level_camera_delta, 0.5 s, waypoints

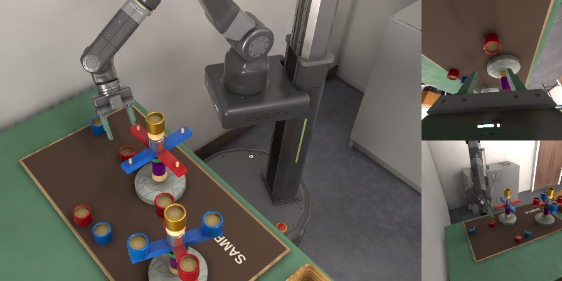R -236 1008 991, 25 87 -43, 87 0 50, 65. Base. Camera 1147, 2 73 69, 100 -2 0

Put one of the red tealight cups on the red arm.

R503600504500500500500 B500500500
